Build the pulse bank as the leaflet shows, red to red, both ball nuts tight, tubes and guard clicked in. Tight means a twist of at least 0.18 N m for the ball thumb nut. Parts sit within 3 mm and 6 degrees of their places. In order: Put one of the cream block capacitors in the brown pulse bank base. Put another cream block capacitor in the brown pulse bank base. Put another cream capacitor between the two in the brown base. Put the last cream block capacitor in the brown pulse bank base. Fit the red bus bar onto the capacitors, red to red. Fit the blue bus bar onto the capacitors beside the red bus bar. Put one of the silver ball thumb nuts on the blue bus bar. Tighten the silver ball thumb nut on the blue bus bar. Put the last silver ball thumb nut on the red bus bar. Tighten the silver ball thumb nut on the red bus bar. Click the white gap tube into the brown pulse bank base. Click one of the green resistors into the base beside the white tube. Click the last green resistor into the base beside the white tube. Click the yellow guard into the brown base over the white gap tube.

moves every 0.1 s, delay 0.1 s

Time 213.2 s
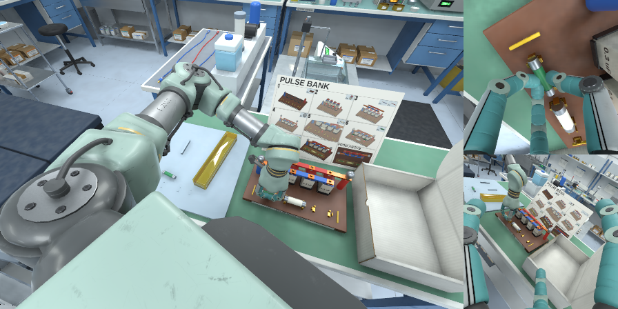C551 R590579240467512594594511531142t500418647i571541647m429541647e575627160 L529653329501600500527500596005t500516645i507494643m498493645e470570360 E539551

L498498499
hold
hold
hold
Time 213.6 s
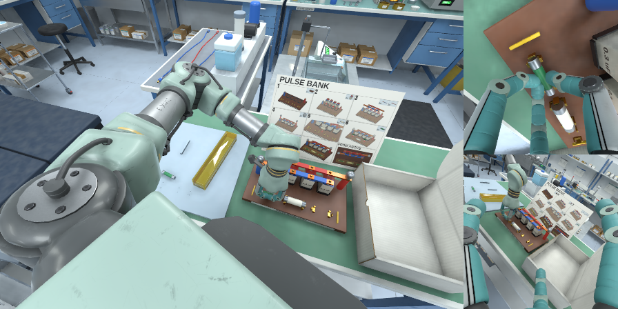C551 R590579239467512594594511531142t500418647i571541647m429541647e574627159 L528652328500600499527501596005t500515645i507494644m497494645e470569360 E539551

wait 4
L498499499t500481490i480513484m521515482
Lt500499500i499500500m501500500
Lt500501500i501499500m499499500
L498499499t500502499i502499500m498499499
Lt500502499i503498500m498499499
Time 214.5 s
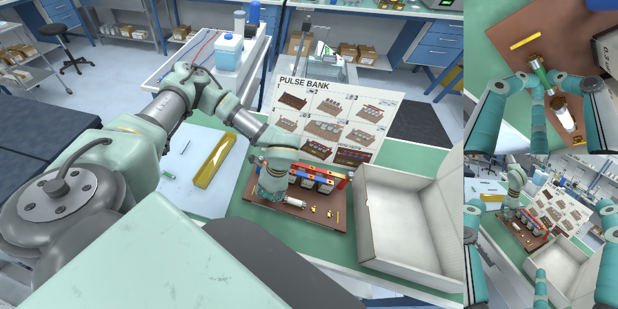C551 R590579239467512594594511531142t500418647i571541647m429541647e574627159 L528652328500600499528501596009t500518646i508494644m496492646e469569360 E539551

L499498499t500507500i509495501m490496500
L499497499t500510501i510495502m486495501
L499496500i509496502m487496501
Lt500502501i506498501m491498501
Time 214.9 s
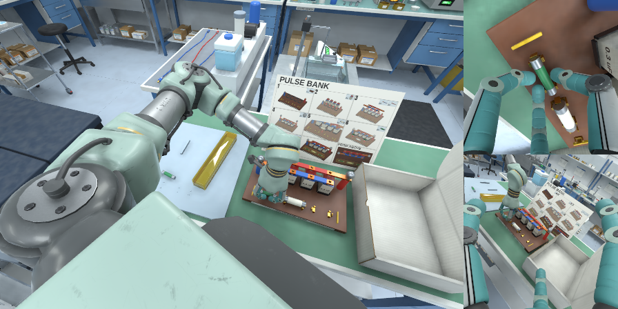C551 R590579239467512594594511531142t500418647i571541647m429541647e574627159 L528652328500600499528501596024t500525646i515490645m488489646e470569360 E539551

Lt500497501
Lt500496500
hold
Li501500501
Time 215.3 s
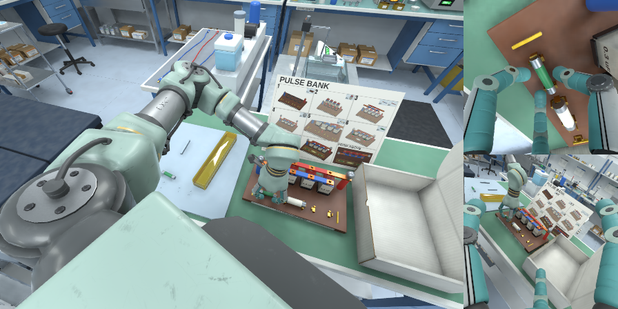C551 R590579239467512594594511531142t500418647i571541647m429541647e574627159 L528652328500600499528501596033t500526647i521488646m479488646e469569360 E539551

Lm499500500
hold
hold
L500499500
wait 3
L498488499
L497476500501500500500
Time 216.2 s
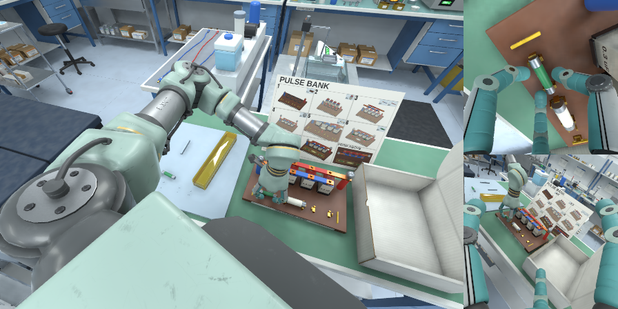C551 R590579239467512594594511531142t500418647i571541647m429541647e574627159 L528652328500600499528501596034t500525646i522488647m479488646e470569360 E539551

L492462505502501498500
L484456511504502496500
L469457522506503494500
L455464531509503494500e438470502
